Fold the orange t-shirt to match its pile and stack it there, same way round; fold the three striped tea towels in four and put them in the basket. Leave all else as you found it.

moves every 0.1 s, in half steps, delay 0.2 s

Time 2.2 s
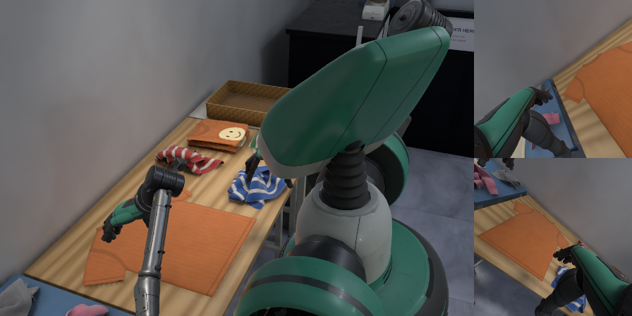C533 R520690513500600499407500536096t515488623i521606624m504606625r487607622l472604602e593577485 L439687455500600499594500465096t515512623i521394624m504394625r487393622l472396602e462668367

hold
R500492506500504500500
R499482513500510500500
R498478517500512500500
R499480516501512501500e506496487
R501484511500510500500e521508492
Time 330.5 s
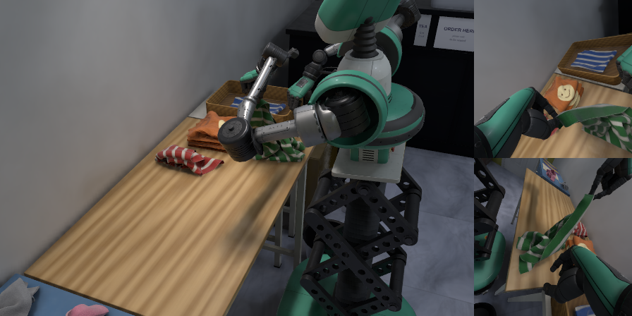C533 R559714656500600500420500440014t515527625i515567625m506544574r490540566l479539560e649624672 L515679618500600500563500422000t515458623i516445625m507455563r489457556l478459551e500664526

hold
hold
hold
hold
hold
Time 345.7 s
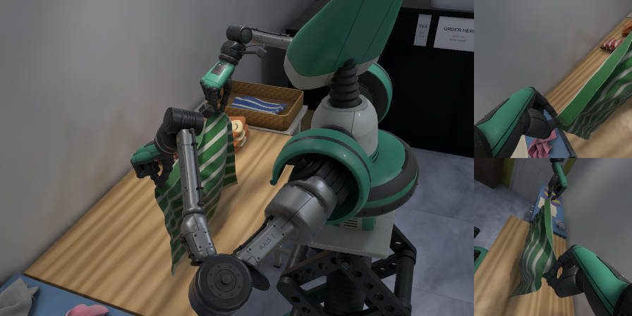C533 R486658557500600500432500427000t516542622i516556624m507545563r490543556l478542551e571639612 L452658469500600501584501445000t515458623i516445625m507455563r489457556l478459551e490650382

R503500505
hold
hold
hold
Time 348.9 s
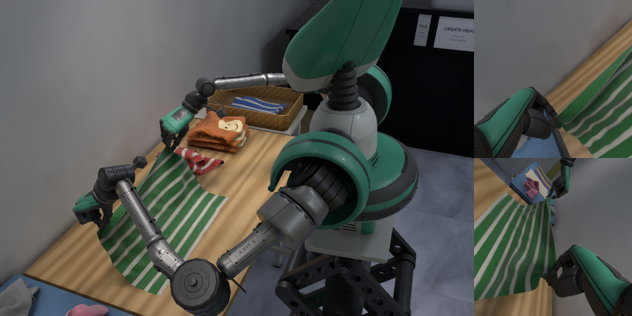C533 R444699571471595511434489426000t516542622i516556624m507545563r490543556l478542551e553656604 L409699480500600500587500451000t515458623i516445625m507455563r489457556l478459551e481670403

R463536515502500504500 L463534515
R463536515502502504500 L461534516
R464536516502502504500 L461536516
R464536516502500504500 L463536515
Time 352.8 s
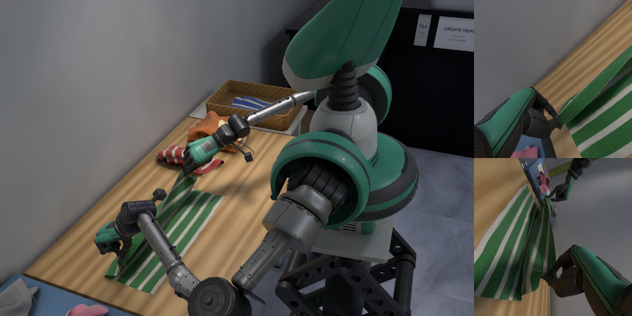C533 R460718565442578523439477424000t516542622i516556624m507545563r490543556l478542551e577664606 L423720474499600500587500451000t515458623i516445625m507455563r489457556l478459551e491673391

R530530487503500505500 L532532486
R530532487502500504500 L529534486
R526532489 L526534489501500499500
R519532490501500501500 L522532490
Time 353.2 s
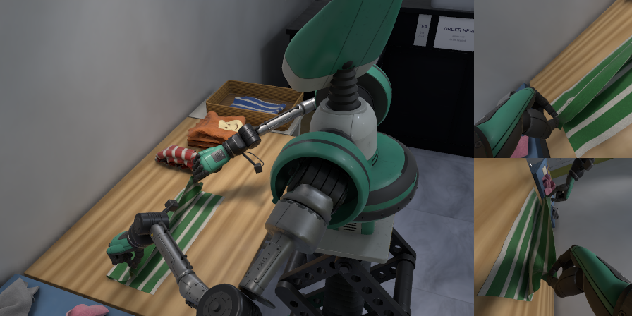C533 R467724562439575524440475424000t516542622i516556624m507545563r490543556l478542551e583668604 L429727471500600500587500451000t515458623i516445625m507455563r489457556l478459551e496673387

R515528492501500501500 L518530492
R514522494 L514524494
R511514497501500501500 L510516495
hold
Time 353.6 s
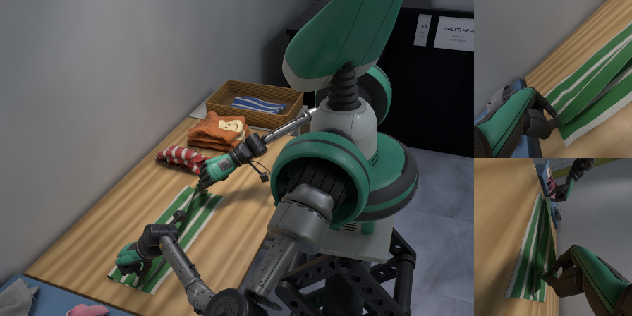C533 R471731561438575524440475424000t516542622i516556624m507545563r490543556l478542551e587672601 L434734469500600500587500451000t515458623i516445625m507455563r489457556l478459551e498673385

R501502499
hold
hold
hold
hold
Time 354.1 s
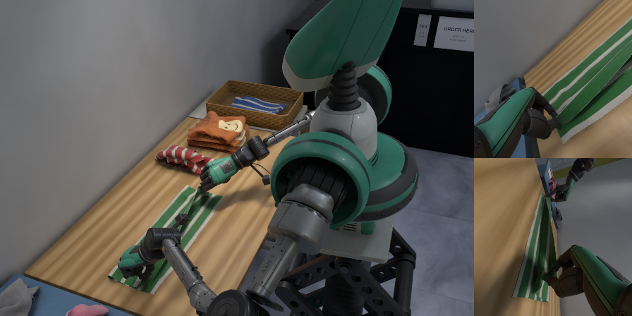C533 R471731560438574524441475423000t516542622i516556624m507545563r490543556l478542551e587673601 L434734469500600500587500451000t515458623i516445625m507455563r489457556l478459551e499674384

R506502500501498501500 L500500500
R510502498503498503500 L497502500
R514504496504496504500 L496506502500498500500
R517506496506496505500 L493506502
R517508496507496507500 L493506502
R514506496506496505500 L496504502
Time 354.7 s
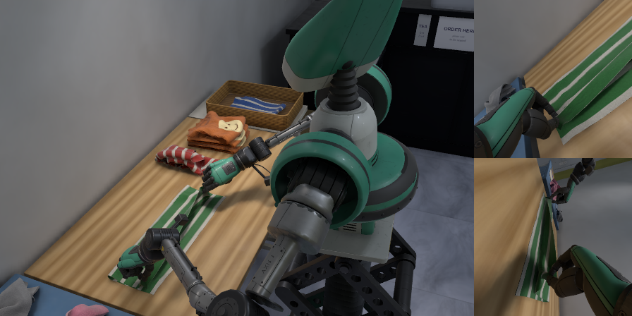C533 R474732560435572525443476421000t516542622i516556624m507545563r490543556l478542551e590674600 L433735469500600500588500452000t515458623i516445625m507455563r489457556l478459551e499674385

R511504497504496504500 L497504500
R507502498503498503500
hold
R503500500
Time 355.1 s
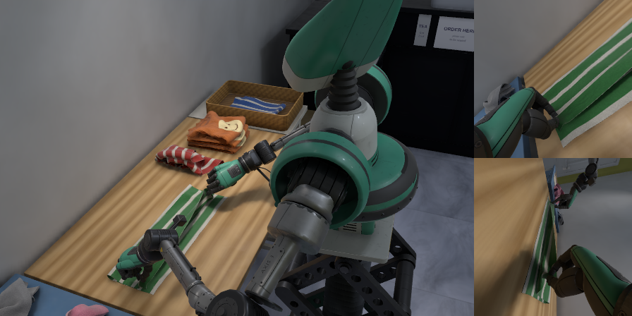C533 R476733559432568526446477419000t516542622i516556624m507545563r490543556l478542551e593675599 L432736470500600500588500452000t515458623i516445625m507455563r489457556l478459551e498675386

hold
L500500500
hold
hold
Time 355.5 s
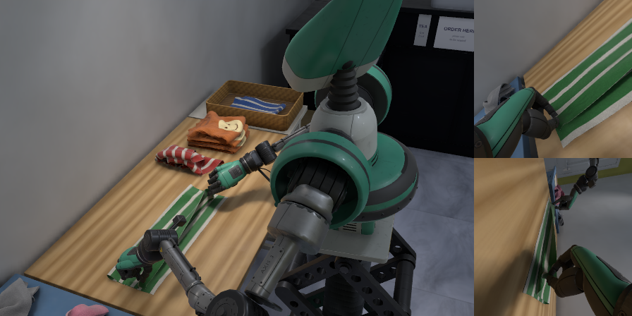C533 R476733559432568526446477419000t516542622i516556624m507545563r490543556l478542551e594675598 L432736470500600500588500452000t515458623i516445625m507455563r489457556l478459551e498675386

Rt503527486i505473486 L501500499t504472486i507530483
R500498500t502514494i503484493m500500502r500498504l501499502 L503498497t502484493i504519491m500499503r501502503l501501502
R503496500t500497501i500499500m500499507r500496505l501498505 L504498498t500503500i500501499m500503506r501502507l501502505
Rt499490502i498505501m500499510r500498509l501498507 L504498498t500507502i500496501m500501510r500502508l501502507
R503498500t499485502i498510501 L505498497t500514502i499489501r500501506
R501496499t499489501i498507501m499500505r500500504l500500504 L504498498t499510502i499493501r500501503l500500504
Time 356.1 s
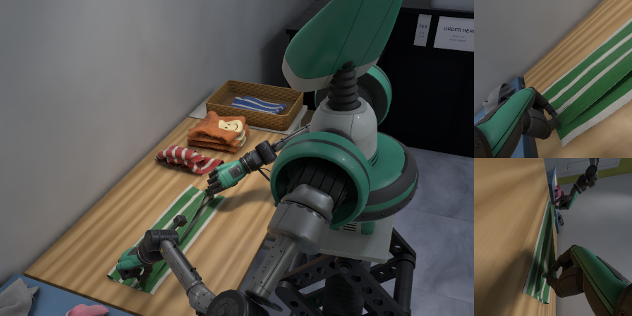C533 R477733559432568526446477419000t516540623i517557624m507544567r490540560l479540554e594675599 L433736469500600500588500452000t515459623i516445625m507457567r490459561l479460555e499675385

R503496497t500491501i499508501r500500502l500500502 L506498500t500509500i499492500m500500502r500500502
Rt500498500i500502500 L506498500t500501500i500499500
R501496499t500495500i500506500 L504498498t500505500i500494500r500500501
R501496499 L504498498t500506500i500494500
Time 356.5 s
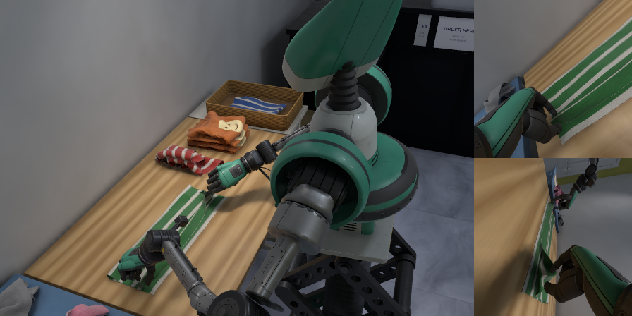C533 R477732559432568526446477419012t515527625i515566625m506544574r490540566l479539560e594674599 L434736469500600500588500452010t515471624i515436626m507456574r490460565l478461560e499674385

hold
hold
hold
hold
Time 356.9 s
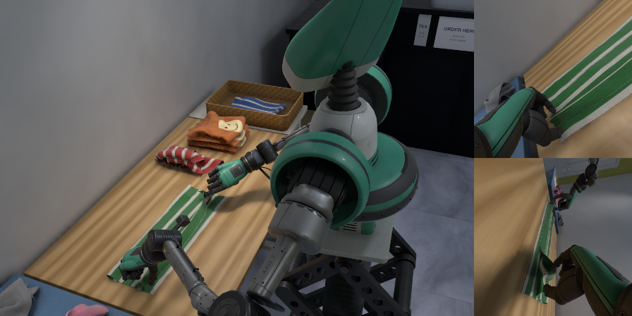C533 R477732559432568526446477419018t515524624i515570625m506544574r490540566l479539560e595674599 L435736469500600500588500452018t515477624i515430626m507457574r490460566l478461560e499674384

hold
R504490498500498497500 L501490499
R508478497498498493500 L501480496
R511466497499498489500 L503466494
R514460494498496485500 L504458493
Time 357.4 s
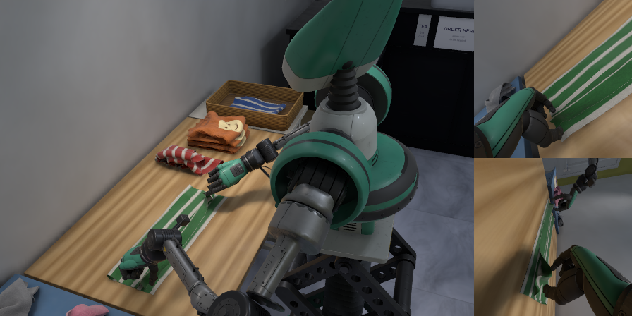C533 R478730558433570525446478419019t515523624i515571625m506544574r490540566l479539560e594671601 L435734468500600500588500452019t515477624i515430626m507457574r490460566l478461560e499673384

R512460492496496480500 L507456493
R509462492496496478500 L508458491500502500500e496468483
R505466491494494476500 L511460491500504500500
R502468491494494476500 L514462491500506500500
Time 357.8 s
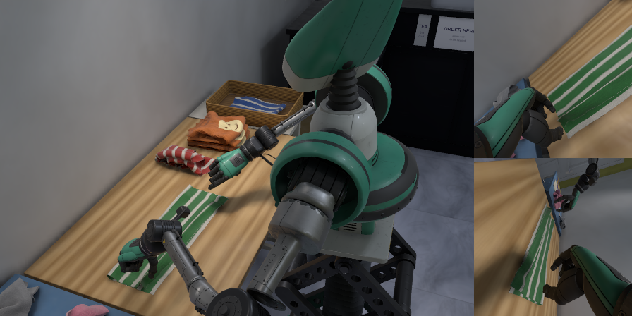C533 R481722557443579522446484417019t515523624i515571625m506544574r490540566l479539560e590659607 L436725467500600500587500451019t515477624i515430626m507457574r490460566l478461560e499667380

R501468490493494475500 L514462491500506500500
R502470489493492475500 L514462491500506500500
R501472490494494476500 L512466492
R500476492495496479500 L511470494499504499500
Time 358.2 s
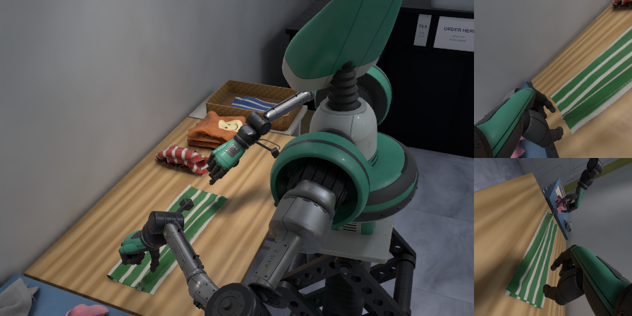C533 R482716555457589516448490415019t515523624i515571625m506544574r490540566l479539560e585655609 L439716465499600500585501448019t515477624i515430626m507457574r490460566l478461560e500660377

R501482493495496485500 L507478495499504499500
R501488496497496489500 L505484497
R500494497
hold
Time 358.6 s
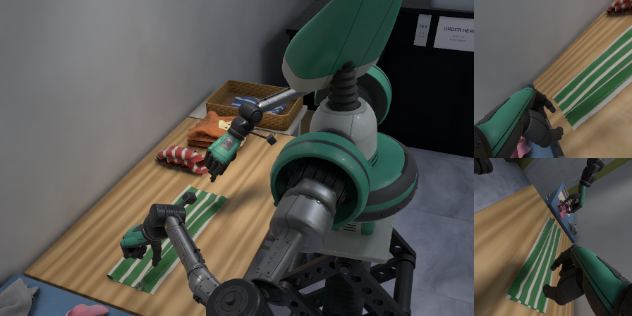C533 R483712553467594513450494414019t515523624i515571625m506544574r490540566l479539560e581655609 L441712464500600500584500446019t515477624i515430626m507457574r490460566l478461560e500657375

R500498500 L500500500
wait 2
R500500500t500496501i500505501m500500504r500500501
Rt500485502i500516502m500501520r500497512l500499504
Rt500474500i501527500m498522542r498512541l501500525
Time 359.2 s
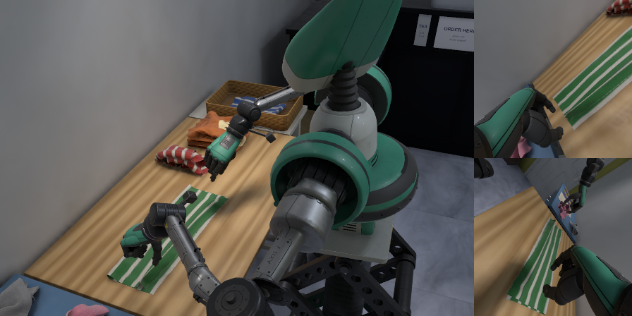C533 R483712553468594512450494414019t515523624i515571625m506544574r490540566l479539560e581655609 L441711464500600500584500446019t515477624i515430626m507457574r490460566l478461560e500656375

Rt501471498i505528498m497555545r497546554l497523546
Rt501477497i506518498m499554531r497565542l492558540
Ri505510498m500538510r499555516l492563518
Rt500495499m501518500l496541499
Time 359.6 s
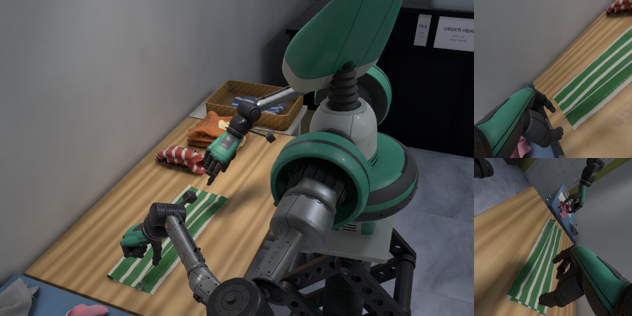C533 R483712553468594512450494414077t515496625i518600626m503576622r488563616l478546597e581655609 L441711464500600500584500446019t515477624i515430626m507457574r490460566l478461560e500656375

Rm500510499r500511498l500517494
R499500499t500502501i500497501m500497500r500499499l501486504
R491502492498500496500t500508501i500490501m500488500r500491500l501493503
R479504484497498492500t500511501i500488501m500488500r500488500l500493503
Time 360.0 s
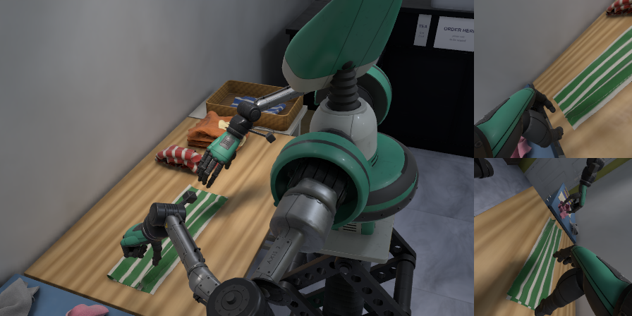C533 R483712553468594512450494414096t515488623i521605624m504604625r487605622l472599605e581655609 L441711464500600500584500446019t515477624i515430626m507457574r490460566l478461560e500656375

R467506473494496486500t500514501i500488500m500489500r500488500l500497501
R457508467492496482500i500490500m500488500r500488500l500490501e428528487
R453508463493496481500i500489500m500488500r500488500l500491501
R453508463493496481500t500503498i500489500m500489500r500488500l500494500
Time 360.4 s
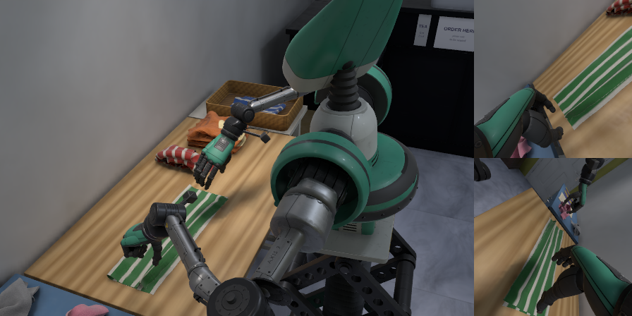C533 R477714548477597508451496413071t515503626i521590626m504588625r487590622l472588609e570661607 L441711464500600500584500446019t515477624i515430626m507457574r490460566l478461560e500656375

R454508461493494481500t500507499i500491500m500495500r500495500l500496500
R454508461493494481500t500510500i500495500m500497500r500496500
R455510463493496481500t500503500m500498500r500498500
R455512463493496483500t500513499i500492499m500495499
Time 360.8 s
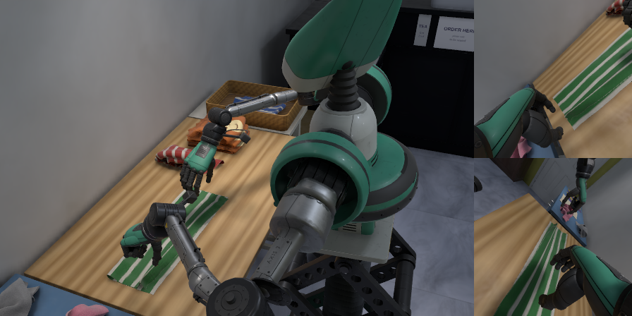C533 R467716539492600503455499411054t515510624i521578626m504578625r487580622l472580609e553666600 L441711464500600500584500446019t515477624i515430626m507457574r490460566l478461560e500656375

R457518464t500503500i500499500m500499500
R460522464500498497500t500504500i500499500
R461524465500498500500i500504500
R463526464i500502500m500501500
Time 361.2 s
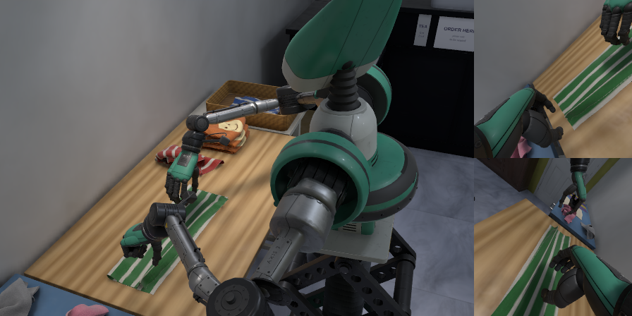C533 R459719532500600500456500410043t515517624i521574625m504576625r487578622l472580609e540669592 L441711464500600500584500446019t515477624i515430626m507457574r490460566l478461560e500656375

R463528464500498503500
R466528466
R473534473
R482542481500500500500
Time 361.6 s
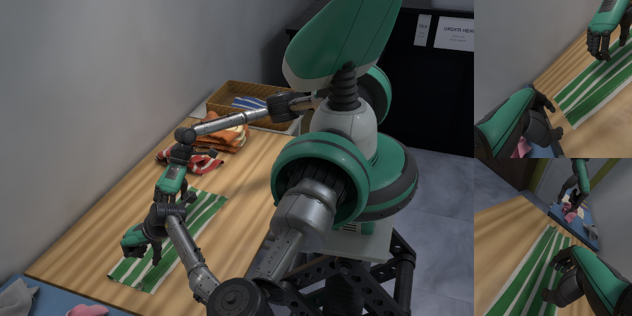C533 R451725524500600500458500409046t515516624i521577625m504577625r487578622l472580609e533672583 L441711464500600500584500446019t515477624i515430626m507457574r490460566l478461560e500656375

R491544489e490510481
R498542496
R500532500
R500524500
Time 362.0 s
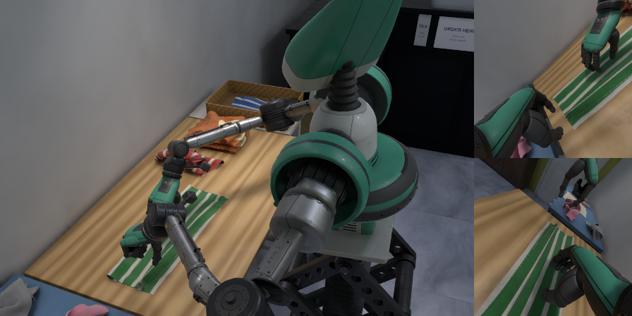C533 R448733520500600500458500409046t515516624i521577625m504577625r487578622l472580609e530675579 L441711464500600500584500446019t515477624i515430626m507457574r490460566l478461560e500656375

R500512500
hold
hold
hold
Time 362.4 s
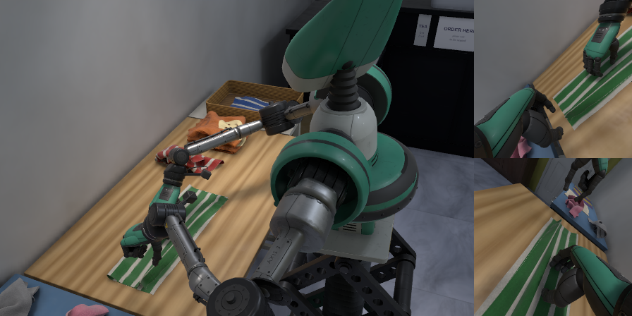C533 R448738520500600500458500409046t515516624i521577625m504577625r487578622l472580609e530676578 L441711464500600500584500446019t515477624i515430626m507457574r490460566l478461560e500656375

R500500500
R500502500
R500504500
R500506500
R501506499
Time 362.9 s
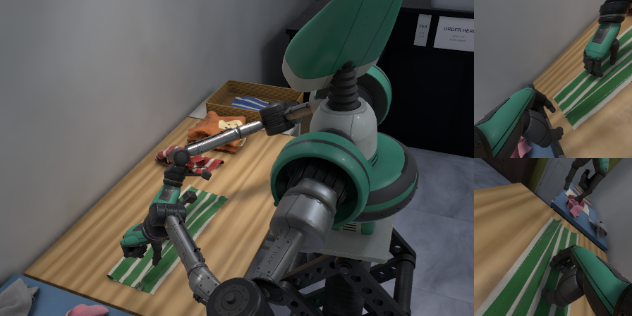C533 R448738521500600500458500409046t515516624i521577625m504577625r487578622l472580609e530676577 L441711464500600500584500446019t515477624i515430626m507457574r490460566l478461560e500656375

R500508500
Rm500501500
R501506501
Rt500505500i500498500m500499500r500495500l500496500
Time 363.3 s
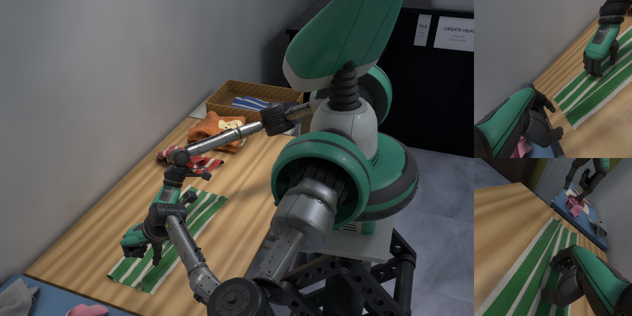C533 R447739520500600500458500409046t515516624i521577625m504577625r487578622l472580609e530676577 L441711464500600500584500446019t515477624i515430626m507457574r490460566l478461560e500656375

Rt501515498i500493499m500496500r500493500l500494500
Rt501524495i499488498m500494499
Rt502525494i499486498m500493499r500496500l500496500
Rt501519495i500488498m500493499r500496500l500495500
R501504501t500504499i500494499m500495500r500494500l500494500
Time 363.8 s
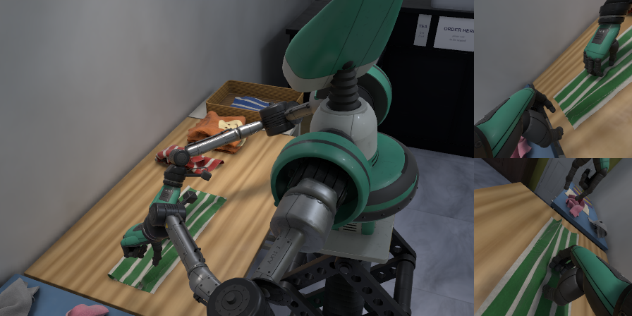C533 R447739520500600500458500409024t516532622i521569624m504572624r487571622l472574609e530677577 L441711464500600500584500446019t515477624i515430626m507457574r490460566l478461560e500656375

R501504501t499496502i500498500m500497500r500494500l500493500
R501506501t499492503m500498501r500494500l500494500
Rt499492503i500502501
Rt499493502m500500501r500497500
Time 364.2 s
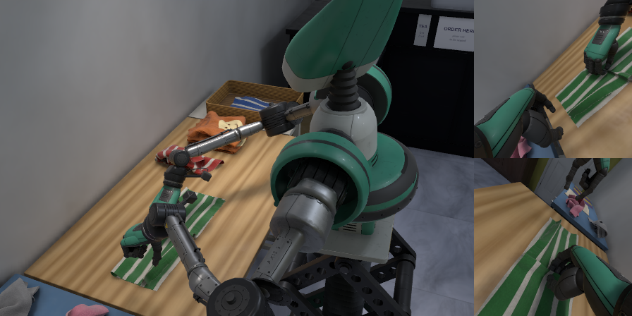C533 R447739520500600500458499409009t516540620i521562623m504566624r487565622l472567609e530677577 L441711464500600500584500446019t515477624i515430626m507457574r490460566l478461560e500656375

Rt500494502l501498500
R502508504t500495502i500503502
Rm500501501l501500500
Rt500493501i500505501m500503501r500504500l500504500
R501508501t500491501i501508501m500504501r500508500l500508500
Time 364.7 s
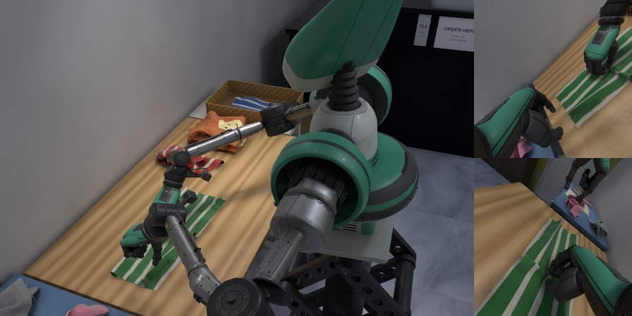C533 R447739520499600499458499409015t515533623i520562624m504565624r487561622l473563609e530677577 L441711464500600500584500446019t515477624i515430626m507457574r490460566l478461560e500656375

Rt500490501i501508501m500505501r500509500l500509500
R501506501t499491502i501508501m500505501l500506500
Rt499492502i500507501m500504501
Rt499496501i500503501m500501501r500498500l500499500
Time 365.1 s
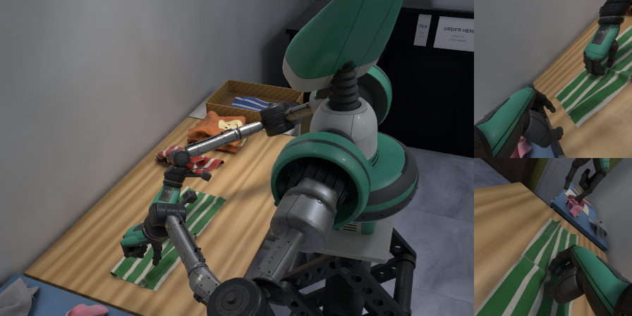C533 R447739520499600499458499409027t515526624i521567625m504569625r487570622l473572609e530677577 L441711464500600500584500446019t515477624i515430626m507457574r490460566l478461560e500656375

Rt500503500i500499500m500499500r500494500l500495500
Rt501510498i500494499m500497499r500494500l500494500
Rt501516496i500491498m500496499
Rt502524492i499487497m500494498
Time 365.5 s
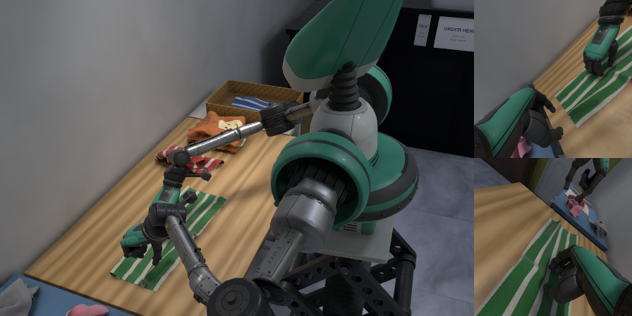C533 R447739520500600500458500409027t515527624i521569625m504569625r487566622l473569609e530676577 L441711464500600500584500446019t515477624i515430626m507457574r490460566l478461560e500656375

Rt503527489i499485496m500492498r500498500l500498500
Rt503522490i499487496m500492498r500498500l500498500
Ri500487496m500493499r500497500l500497500
Rt502513494i500488496r500497500l500497500
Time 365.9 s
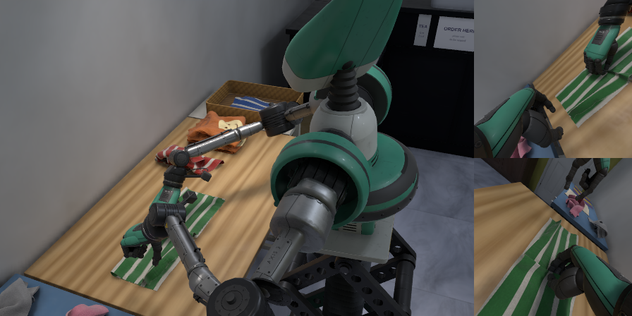C533 R447739520500600500458499409001t516546619i520561624m504563623r487564622l472566609e530677577 L441711464500600500584500446019t515477624i515430626m507457574r490460566l478461560e500656375

R501506501t501509497i500490497m500495499r500496500l500496500
R501508501t500504499i500493498m500497499r500496500
Rt500500501i500495499m500498500l500497500
Rt500501500
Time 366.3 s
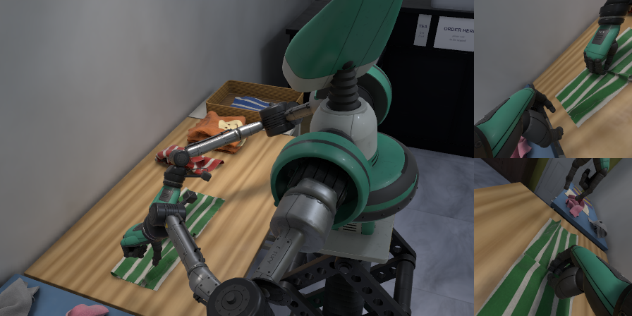C533 R447739520499600499458499409001t516545620i521560624m504562624r487560622l472561609e530677577 L441711464500600500584500446019t515477624i515430626m507457574r490460566l478461560e500656375

hold
Rt501511496i499491497m500495499r500499500
Rt503521489i499485494m500492497
R503506503t503522489i499484494
Ri499483494m501492497r500499500l500499500
R502508504t503522489
Rt503523488i500482493m501491497r500498500l500498500
Ri500481493
R500508503m500490496r500498499
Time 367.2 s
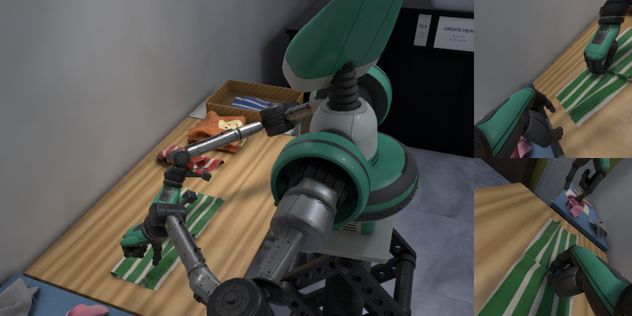C533 R447739520499600499458499409000t516545621i521560625m504560625r487557622l472558609e530677577 L441711464500600500584500446019t515477624i515430626m507457574r490460566l478461560e500656375

Rt503524487l500499500
Rr500498499
R502506504i500480492l500499500
hold
Rm501490496
Rt503525487
Rl500499500
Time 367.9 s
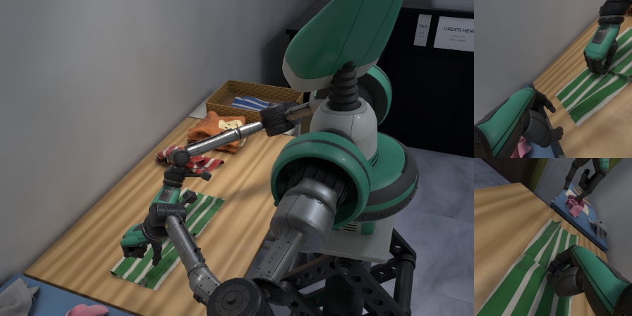C533 R447739520499600499458499409000t517545621i522560625m504560625r487555621l472557609e530677577 L441711464500600500584500446019t515477624i515430626m507457574r490460566l478461560e500656375

Rr500498500
Rm500489496
R503502500t502525486
R503490500
R501472501t502526486i497479491
R500452500500498500500l501499500
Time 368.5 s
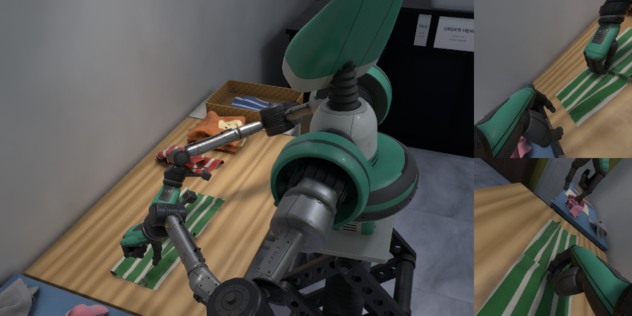C533 R448738520500600500458500409000t517545621i523560626m504559626r487554622l472556609e530676577 L441711464500600500584500446019t515477624i515430626m507457574r490460566l478461560e500656375

R500442500
R500440500
R500440500501500499500
R500440500
